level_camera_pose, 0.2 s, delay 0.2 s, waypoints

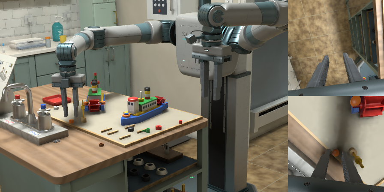R -318 561 1749, 0 100 0, 99 0 -16, 32. L 209 400 1411, 0 100 0, -65 0 76, 40. Base. Camera 611, -1 27 96, 100 3 0
R421640687500600500599500484032 L552600603500600500435500576040 B500500500

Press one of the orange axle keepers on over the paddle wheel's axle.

R421646687500600500599500483032
